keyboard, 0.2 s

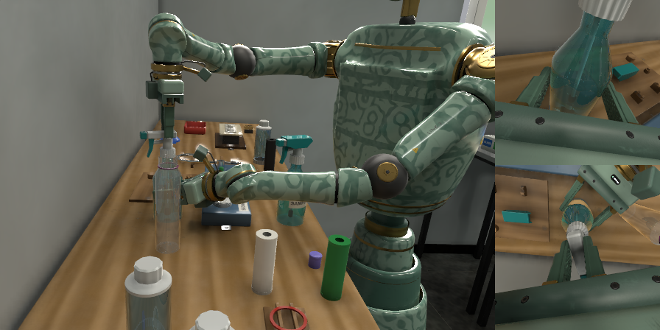R -170 208 856, 1 100 0, 41 0 -91, 18. L -165 351 855, -84 30 45, 47 -1 88, 69. Base. Camera 427, 2 31 95, 100 -7 0

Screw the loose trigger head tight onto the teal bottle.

R> x18 L> x5
